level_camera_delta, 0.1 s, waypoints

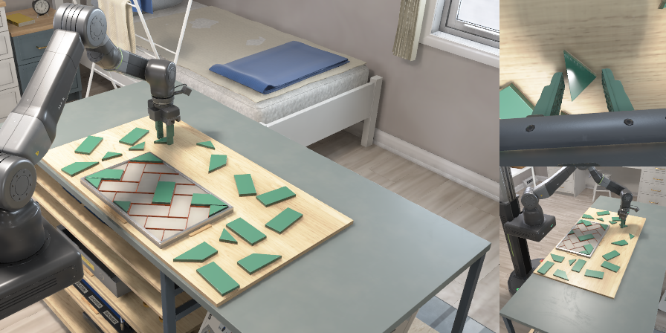R -243 939 1705, 0 100 0, 68 0 -73, 44. Base. Camera 970, 2 52 85, 100 -3 0

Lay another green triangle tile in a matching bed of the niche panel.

R500499501499500500484 B499500500
